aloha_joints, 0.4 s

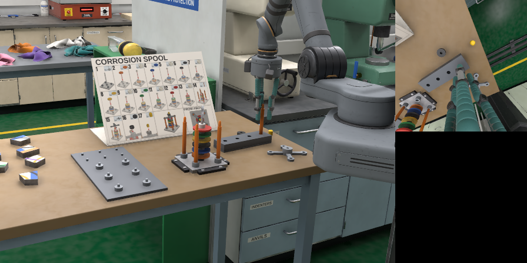R joints 33 17 30 115 -10 41 -35, 406 -342 896, 0 1 -100, -44 -90 -1, 30. Torso joints 754. Camera -2 1298 1401, 34 -88 -32, -93 -37 3
[0.583, 0.293, 0.526, 2.008, -0.178, 0.714, -0.613, 0.23, 0.754]

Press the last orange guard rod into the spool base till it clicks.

[0.583, 0.292, 0.526, 2.007, -0.178, 0.715, -0.613, 0.05, 0.754]
